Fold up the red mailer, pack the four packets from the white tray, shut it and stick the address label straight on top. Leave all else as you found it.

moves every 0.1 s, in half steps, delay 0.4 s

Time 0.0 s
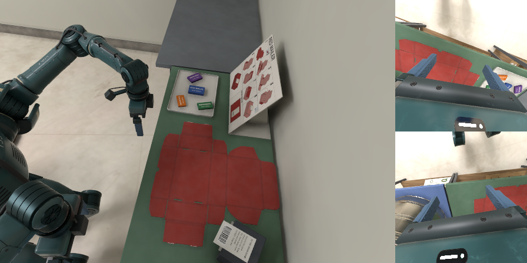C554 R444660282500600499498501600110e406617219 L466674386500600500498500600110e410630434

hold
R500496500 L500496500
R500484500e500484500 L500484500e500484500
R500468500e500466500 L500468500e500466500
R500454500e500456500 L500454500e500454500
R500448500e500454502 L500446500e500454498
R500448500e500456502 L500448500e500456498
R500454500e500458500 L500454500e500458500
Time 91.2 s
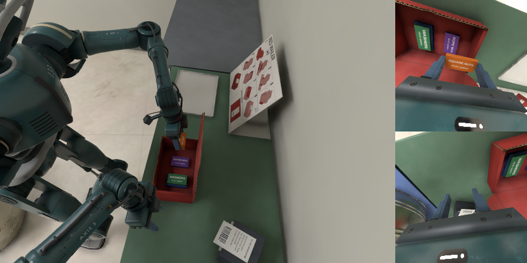C554 R487686304534594497508500600050e422634246 L500693380520598499506500600071e467633450

L500546500
L500520500500502500500
hold
hold
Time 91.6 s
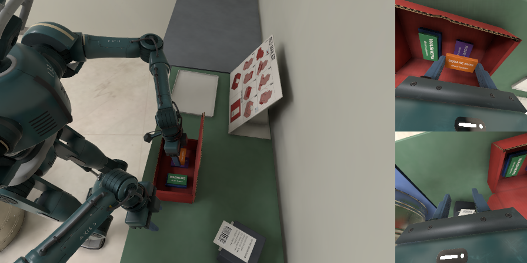C554 R487686304534594497508500600050e422633246 L501708371521598499508500600071e469640442

L498500500
L498500500500500500510
hold
hold
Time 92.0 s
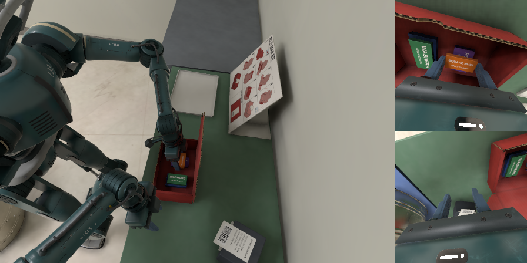C554 R487686304534594497508500600050e422633246 L501714371521598498509500600071e469643442

hold
hold
hold
hold
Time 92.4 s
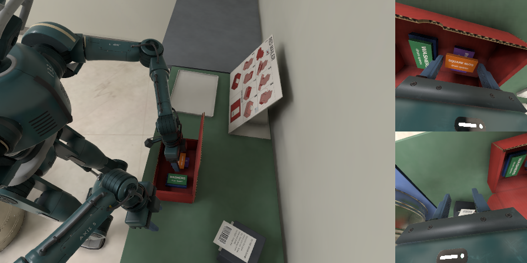C554 R487686304534594497508500600050e422633246 L501714371521598498509500600081e469643442

L502456500e502468504
L502410500500500500493
L499388494500500502500
L497392488501500506484
L498396480501500508500
L497396476501500508485
L501404476501500508500e500450470
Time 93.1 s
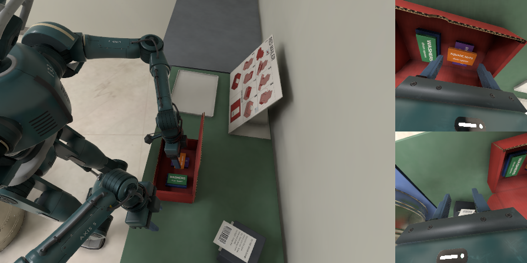C554 R487686304534594497508500600050e422633246 L501708371521598498509500600081e469638443

L509418479501500510500
L528448480501500510500
L544476484501500512500
L559498489501498512500
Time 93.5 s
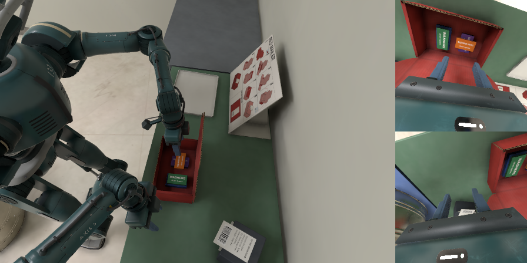C554 R487686304534594497508500600050e422633246 L501685368517599498509500600057e470628440

L559508489501500510500
L537508493
hold
hold
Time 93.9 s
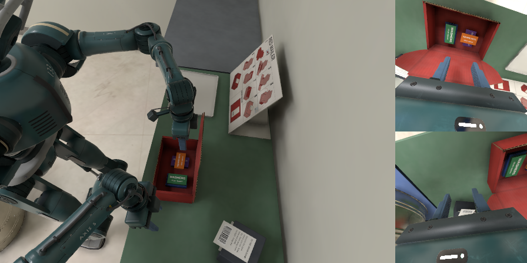C554 R487686304534594497508500600050e422633246 L504670363510600499509500600050e470622432

hold
hold
hold
L502512500
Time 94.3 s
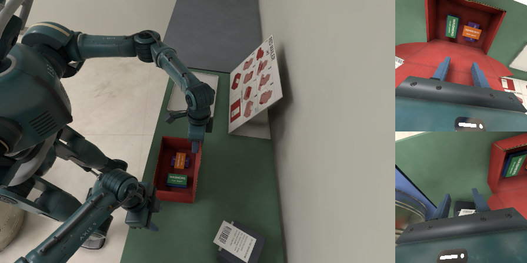C554 R487686304534594497508500600050e422633246 L514671362503600500509500600050e470624424

L500520500
L490518501500500496500
L480508502499500492500
L472510503498500486500
L470514504498500480500e499492540
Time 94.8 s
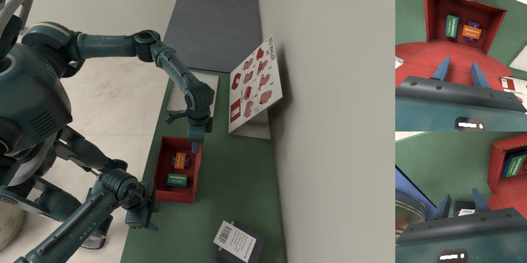C554 R487686304534594497508500600050e422633246 L514671362504600500509500600050e470624424

L472522503497500476500
L476530503497500472500
L482542502497500474500
L490552501497500476500
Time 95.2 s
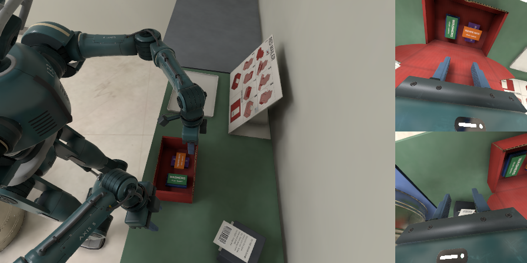C554 R487686304534594497508500600050e422633246 L510674362510599499508500600050e471625429

L496562500497500478500
L500568500496502480500
L508564499496502480500
L512554499496500480500e502524500
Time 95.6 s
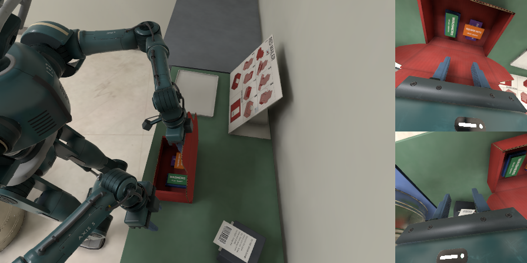C554 R486686304535594497508500600050e422633246 L505676362531595498508500600050e470623436

L522548499496500484500e501520496
R500502500 L526544499498502486500
L518530500
L506508499498500498500
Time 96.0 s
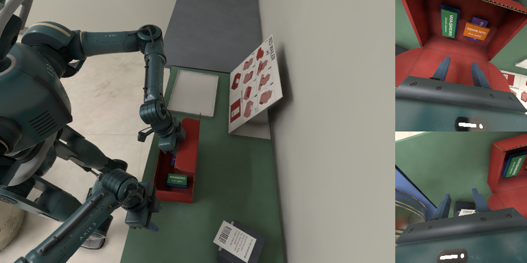C554 R487686304534594497508500600050e422633246 L505687362547588497508499600050e470628438

L488476501499500510500
L476448503500500520500
L482430502501500526500
L492434501501500526500
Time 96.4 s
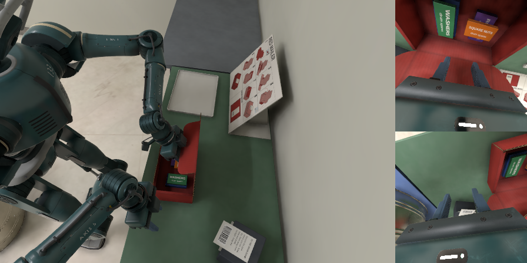C554 R487686304534594497508500600050e422633246 L510695362556583496508499600050e470632437

L500458500500500516500
L500484498
hold
hold
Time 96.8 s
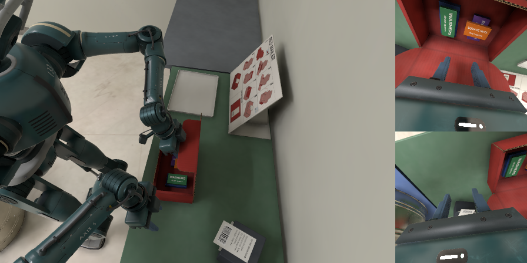C554 R486686304534594497508500600050e422633246 L506686362545589497508500600050e470627438

hold
B499499500
B495494500
B489487501
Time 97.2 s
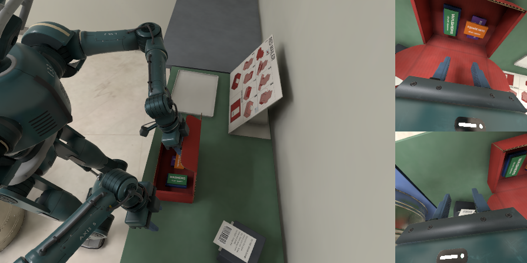C554 R487686304534594497508500600050e422633246 L506681362539592496508500600050e470625438

B483480502
B478474502
B475469502
B473467502
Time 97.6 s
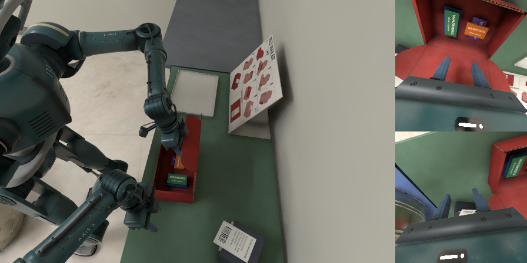C554 R485686303534594497508500600050e422633246 L505681361539592496508501600050e469625437

B472466502
B472467502
B475470502
B479475502
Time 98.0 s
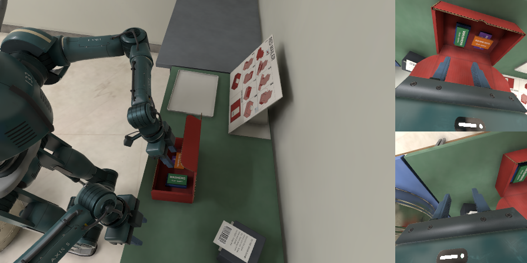C554 R475686293534594497507500600050e413633236 L494681351539592497508500600050e459625428

B483480501
B488486501
hold
hold
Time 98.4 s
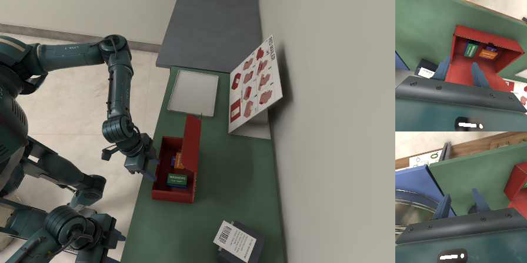C554 R463686281535594498507500600050e400633224 L481681339539592497507500600050e446625416

hold
hold
hold
hold
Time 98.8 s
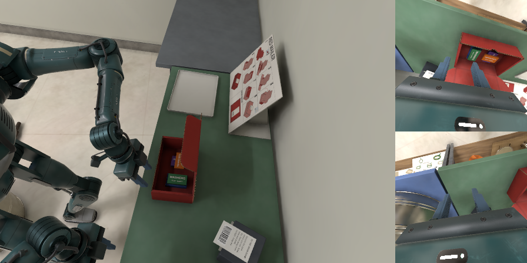C554 R458686276535594498506500600050e395633218 L477681335539592497507500600050e440625410

hold
R527486521501486496503 L513494541500510498503
R553474540503474492500 L526488581500520496500
R565468552503468490500 L533486601497526494500
R563468551503468490500 L532488599497526494500e462502603
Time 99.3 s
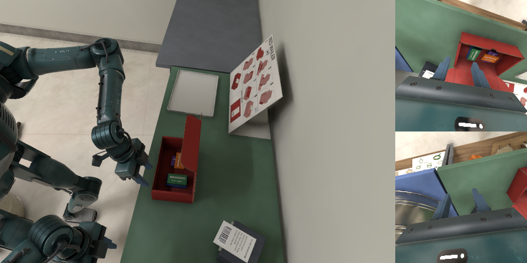C554 R459686277534594498506500600050e395633218 L477681335539592497507500600050e440625410

R562468549505466489500 L532488597497526494500e457498594
R565466550505466489500 L532486599499526494500
R562468549503468490500 L530488599499526494500
R562468549503468490500 L530488597497524494500
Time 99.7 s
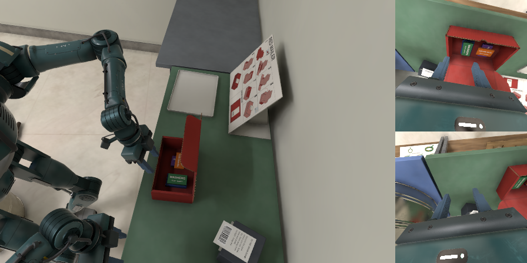C554 R467682284539592504491499600053e401633222 L481679349541591491519501598053e436626425

R560468549505468489500 L532488597497524494500
R563468551505466489500 L534486593499526494500
R561468551505468489500e536492544 L538488580499528494500
R561468551505468489500 L542488563497530494500
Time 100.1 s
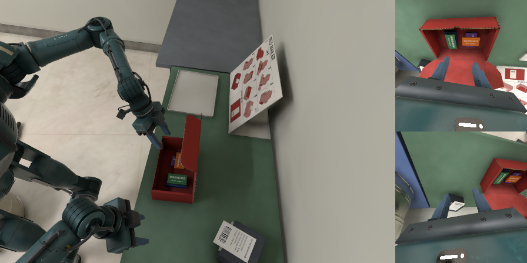C554 R481675294543589517467498594053e409632229 L488676370542589482537501593053e426626444

R558474547503468490500 L548490546497532494500
R558486547503468492500 L555490534497532492500e513504488
R554516544503470494500 L557494521495534493500e523502477
R545540539501474496500 L559492517495536493500e530508468
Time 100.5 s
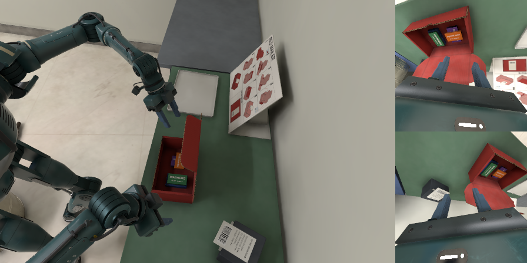C554 R494668305543585530445498584053e416631238 L495673389541587473554501584053e417629455

R527536523500486498500 L560492513497536494500
L556494511497532494500
L533496506497520494500
hold
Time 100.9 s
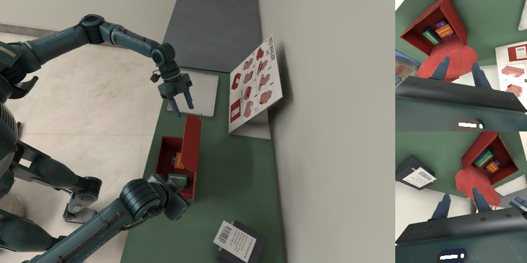C554 R506666315540582542427500569053e424632250 L506671397537584460573500569053e419631453

hold
hold
L500500502
R500500500500498500500
